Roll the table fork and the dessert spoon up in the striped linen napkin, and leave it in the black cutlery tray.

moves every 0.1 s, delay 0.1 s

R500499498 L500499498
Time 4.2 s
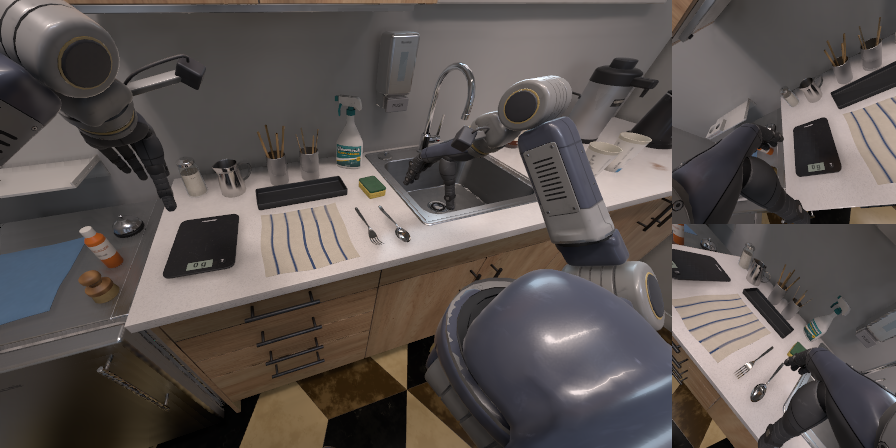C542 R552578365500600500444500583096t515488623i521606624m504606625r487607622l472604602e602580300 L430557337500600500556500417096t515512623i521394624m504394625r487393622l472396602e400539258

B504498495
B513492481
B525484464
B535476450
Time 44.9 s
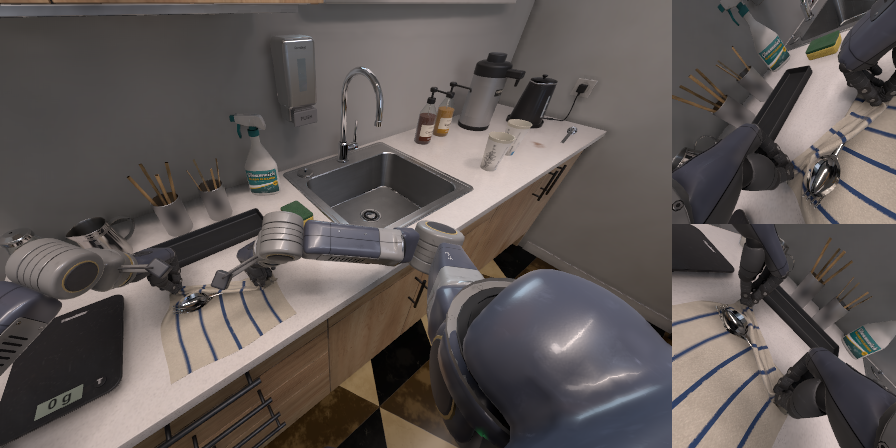C542 R456621336500600500427500568000t515542624i521551626m503547625r488547622l473549609e550591334 L412617329500600500505500400000t514459625i519451625m504450626r487453622l473452610e384584232

L504496481499484500500i501512495e497496495
L505499480500485500500
L505501482500487500500
L506504485500492500500i497510496
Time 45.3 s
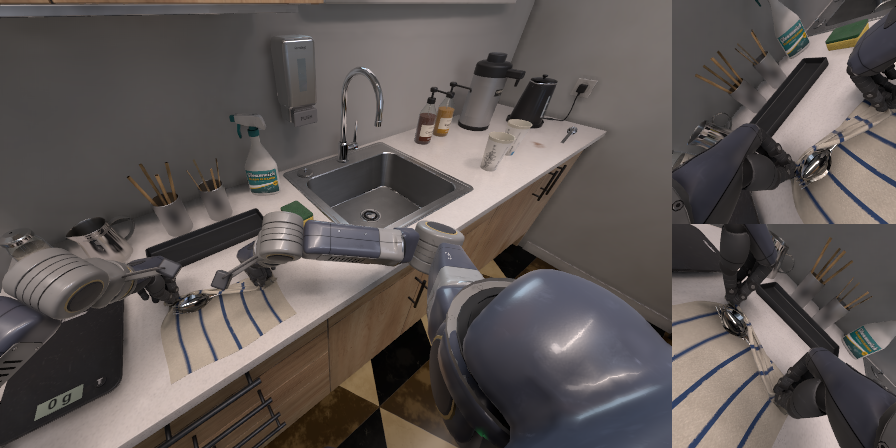C541 R456621336500600500427500568000t515542624i521551626m503547625r488547622l473549609e550591334 L414616321500600500527500404000t515458625i523452625m504450626r487454622l473452610e382583230

L506506488
L505505492499499500500
L502502496
L501500498
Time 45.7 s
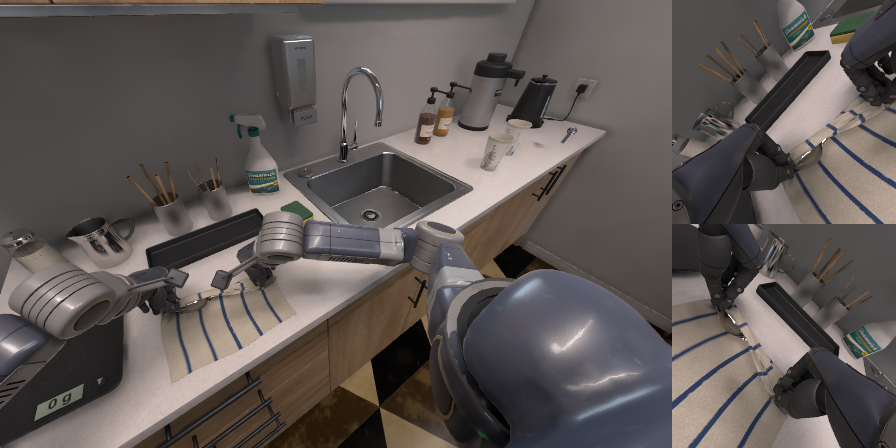C541 R456622336500600500427500568000t515542624i521551626m503547625r488547622l473549609e550591334 L416618317500600500533500406000t515458625i522451625m504450626r487454622l473452610e383585228

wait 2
R502499498 L501500498
R502499497t502511495i499493497m501501499r499504500l499504501 L502499497t501487495i499505498m500503498r500496500l499496500
R502499496t501496499i500508501m500511500r499514501l498512501 L502499496t501502498i499493500m500491499r500490501l497485501
R503499496t500484501i500516500m500519501r500519501l499518500 L502499496t500514499i500483501m500484500r500482500l499479500
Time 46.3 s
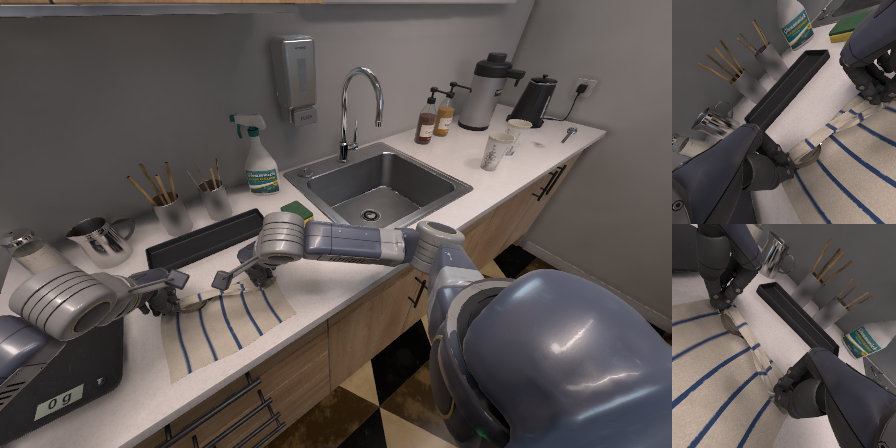C541 R457621336500600500427500568000t515542624i521551626m503547625r488548622l473549610e551591334 L416618316500600499533499405000t515458625i522451625m504450626r487453622l473451610e382585227

R503499496t501481501i499517500m500515501r500518500l500519500 L503499496t500517500i500483500m500482499r500482500l501482499
R502499496t500485501i500514499m501513501r501510499l501511499 L503499497t500516501i499486500
R502499497i500505499r500505499l501506499 L502499497t500508500i499493499r500493500l501496499
R502497497t500498500m500504500 L502497496i499497500m500498500l500498500
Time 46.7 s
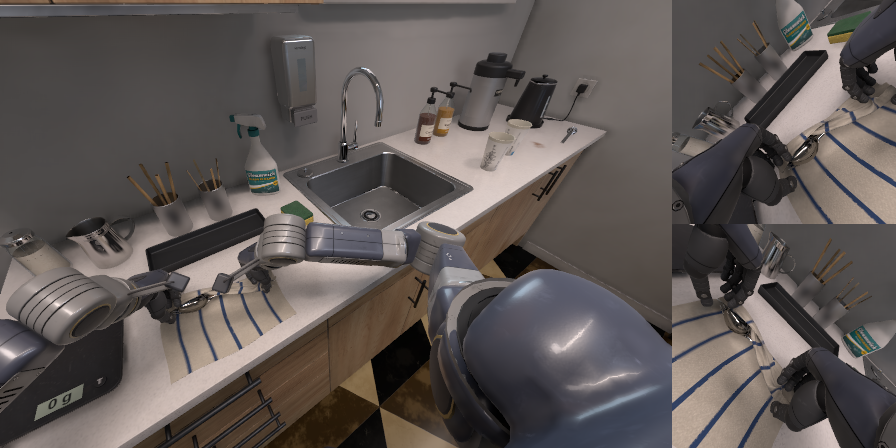C541 R458621334500600500427500568027t515525624i521569626m504566625r487569622l472570610e551592334 L417617315500600499533499405025t515473625i522434626m504432625r487433622l472429609e382585227

R502489497 L503489496e498492502
R502480497 L504482494e497487503
R505479491 L511488483
R509484483 L518499470501501501500
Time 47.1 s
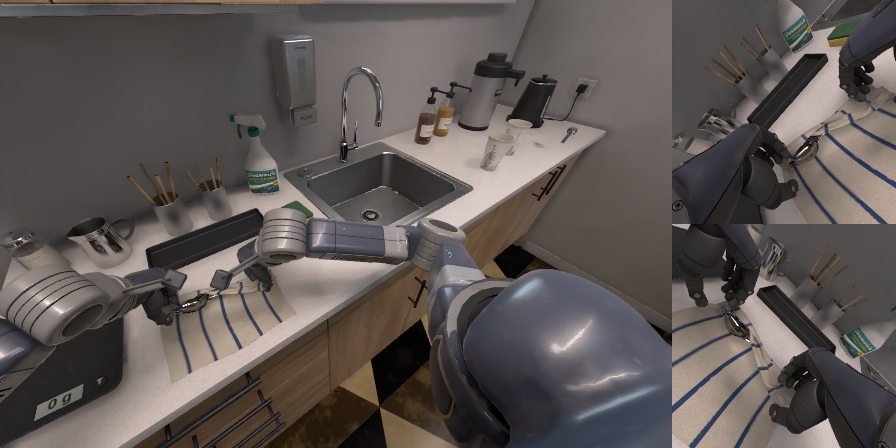C542 R458617334500600500427500568032t515523624i521570625m504570625r487571621l472572609e550589335 L418613314500600499533499405030t515476624i521430626m504430625r487430622l472427609e382582227

R515495474 L522505464
R518505469500501500500e506505497 L522507465e500508487
R515508474 L517506473e500503492
R511506483 L511504483
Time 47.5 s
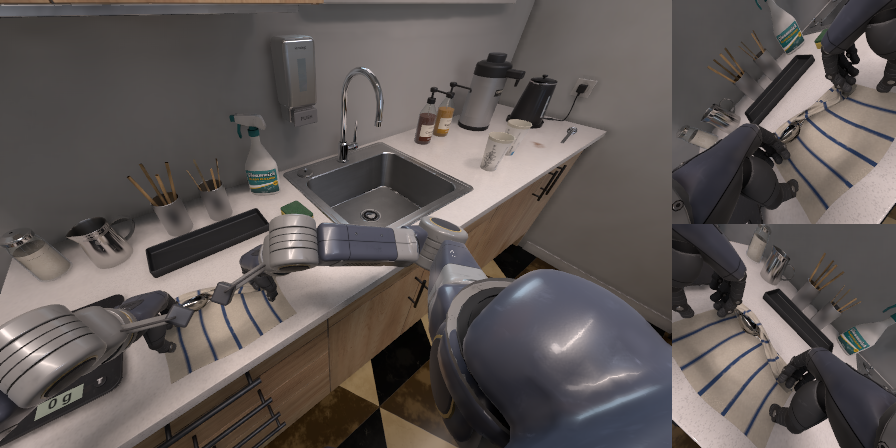C541 R464614324500600500427500569032t515523624i521570625m504570625r487571621l472572609e552590335 L427614300499600501532501405030t515476624i521431626m504430625r487430622l472427609e381586221

R506503491 L505503491
R502501496 L502501496
hold
hold
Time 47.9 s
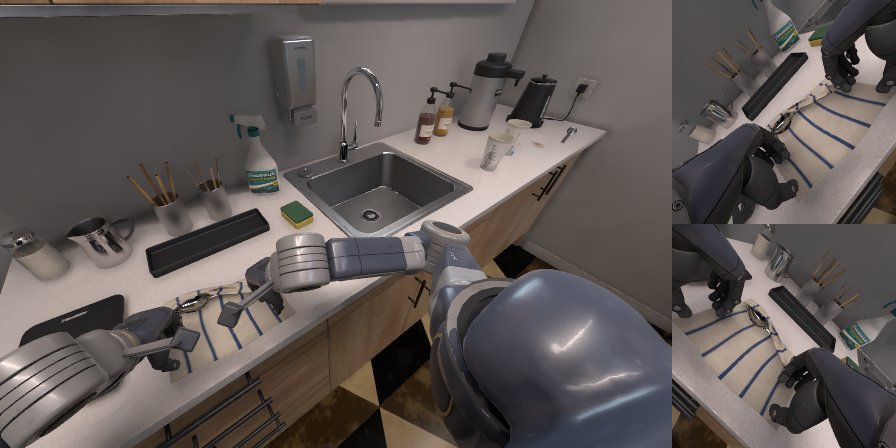C541 R467616319500600500428500569032t515523624i521570625m504570625r487571621l472572609e553591334 L430616295499600500532501405030t515476624i521431626m504430625r487430622l472427609e381587220

hold
L498493514494499498500
L495487530487497495500
R501500500 L492485542483496493500
